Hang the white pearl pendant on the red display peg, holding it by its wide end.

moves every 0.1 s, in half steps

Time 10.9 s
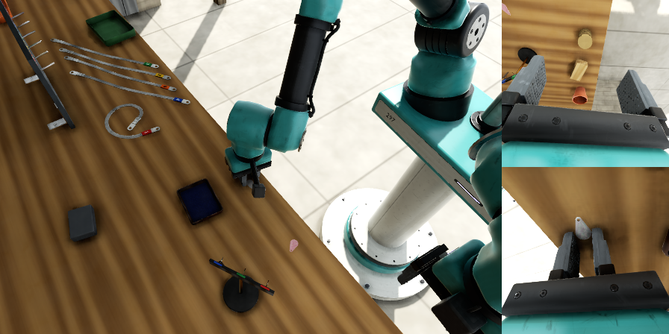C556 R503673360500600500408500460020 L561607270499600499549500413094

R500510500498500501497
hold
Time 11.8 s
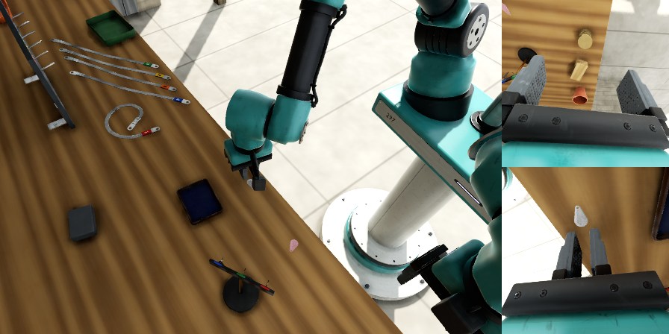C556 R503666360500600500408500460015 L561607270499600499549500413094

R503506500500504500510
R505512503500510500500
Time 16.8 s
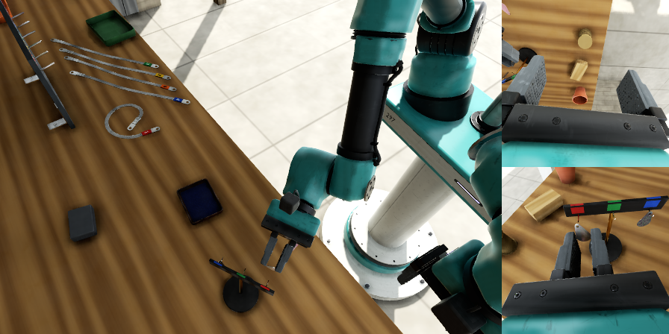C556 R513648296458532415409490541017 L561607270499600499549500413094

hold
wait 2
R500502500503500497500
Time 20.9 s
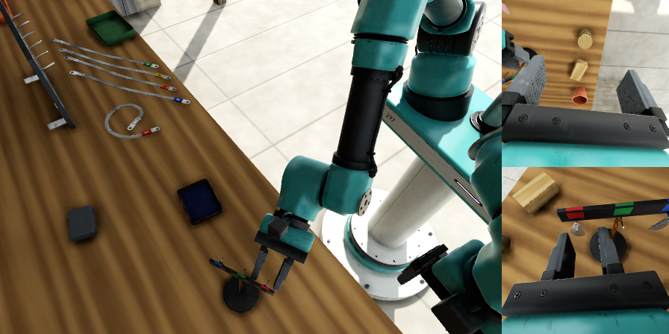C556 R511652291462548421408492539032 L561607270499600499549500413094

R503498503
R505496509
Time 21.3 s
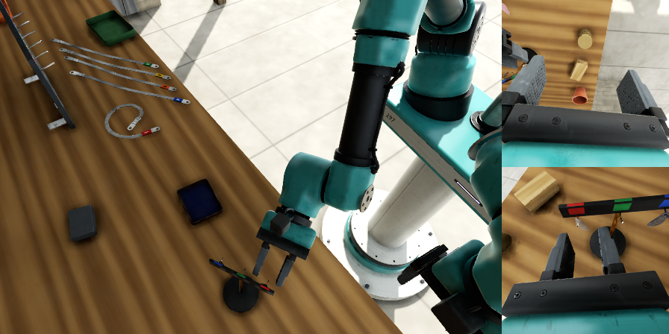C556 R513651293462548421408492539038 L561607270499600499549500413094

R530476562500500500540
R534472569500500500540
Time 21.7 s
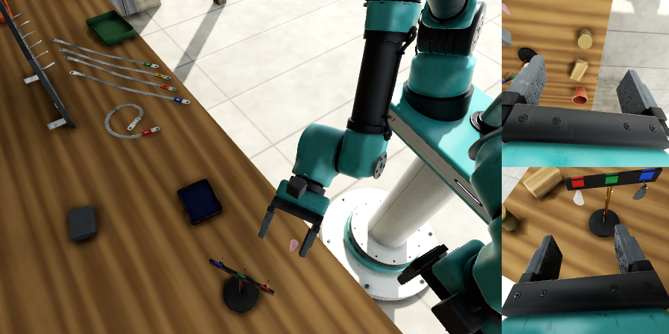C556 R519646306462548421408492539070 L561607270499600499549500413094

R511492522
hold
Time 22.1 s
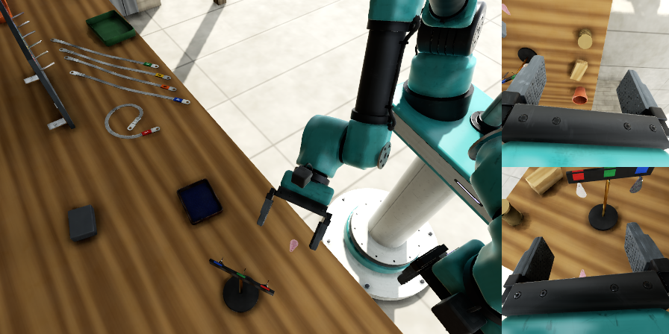C556 R521645310462548421408492539094 L561607270499600499549500413094

R500500500
hold
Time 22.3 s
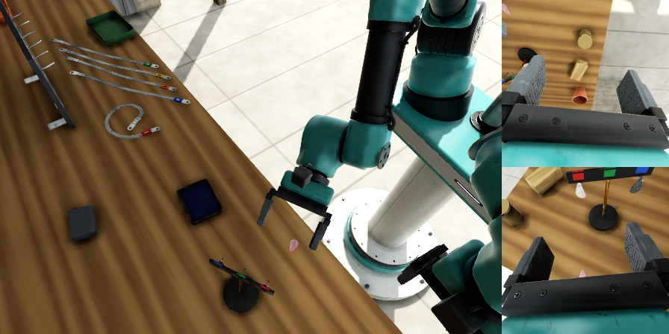C556 R521645310462548421408492539094 L561607270499600499549500413094

hold
hold
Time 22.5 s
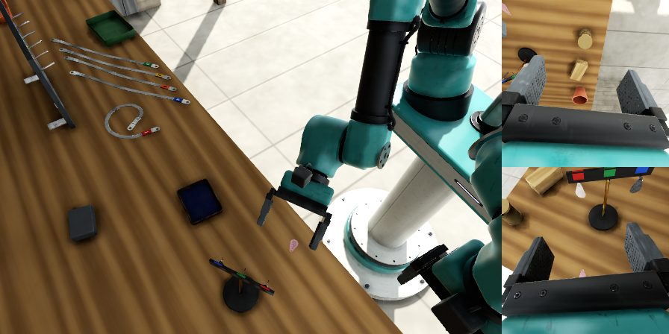C556 R521645310462548421408492539094 L561607270499600499549500413094

hold
hold
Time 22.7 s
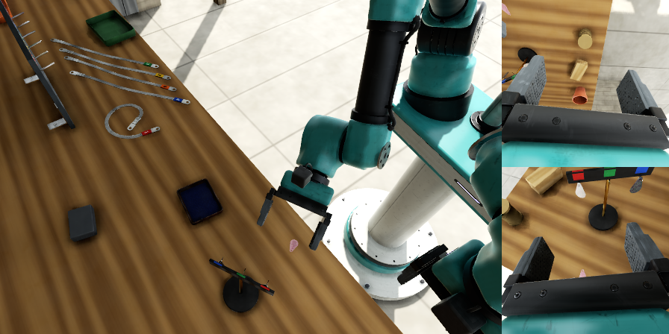C556 R521645310462548421408492539094 L561607270499600499549500413094

hold
hold
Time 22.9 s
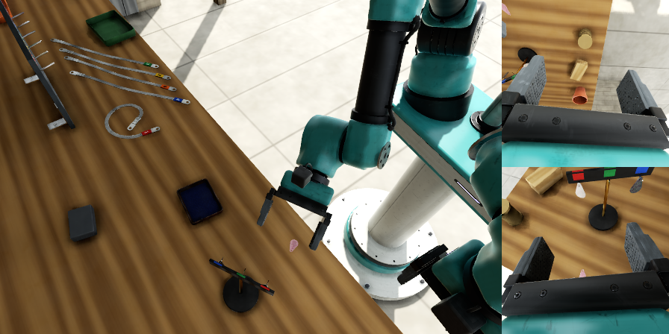C556 R521645310462548421408492539094 L561607270499600499549500413094

done
